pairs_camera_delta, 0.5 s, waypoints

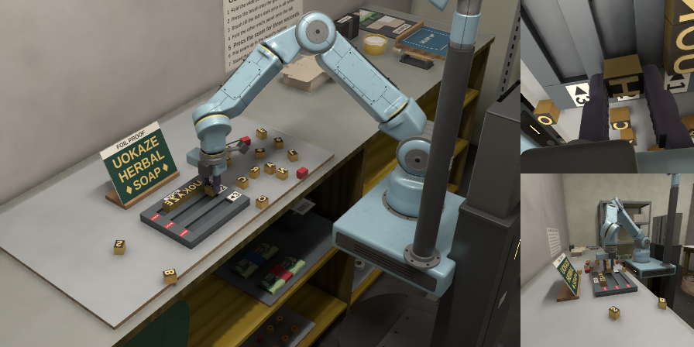R -116 35 1686, 0 82 57, -79 -35 51, 26. Camera 1064, 0 -82 -57

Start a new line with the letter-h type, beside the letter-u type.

position x=+2 y=+12 z=+10 rotation rx=+0.0 ry=+0.0 rz=+0.1 grip=-26
